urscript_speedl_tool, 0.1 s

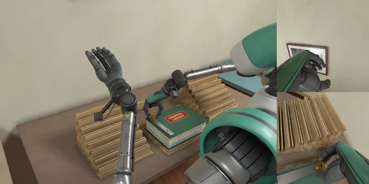R 83 637 932, 1 100 -1, -99 1 15, 19, tips 16 29 124, 24 63 126, 6 63 126, -10 43 56, -22 42 51. L -150 269 737, -63 -73 27, -4 -32 -95, 34, tips 15 -22 125, 21 -71 125, 4 -72 126, -13 -72 121, -28 -74 110. Base. Camera 738, 1 48 88, 100 -2 0

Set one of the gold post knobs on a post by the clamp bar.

speedl(in_tool([-0.003, 0.004, 0.001, -0.02, -0.04, 1.98]), a=5) # right
rq_move(243) # right
set_thumb([0.000, 0.000, 0.000]) # right
set_index([0.000, 0.000, 0.000]) # right
set_middle([0.000, 0.000, 0.000]) # right
set_ring([0.000, 0.000, 0.000]) # right
set_little([0.000, 0.000, 0.000]) # right
speedl(in_tool([0.000, 0.000, 0.000, 0.00, 0.00, 0.00]), a=5) # left
rq_move(165) # left
set_thumb([0.000, 0.000, 0.000]) # left
set_index([0.000, 0.000, 0.000]) # left
set_middle([0.000, 0.000, 0.000]) # left
set_ring([0.000, 0.000, 0.000]) # left
set_little([0.000, 0.000, 0.000]) # left
set_base([0.000, 0.000, 0.00])
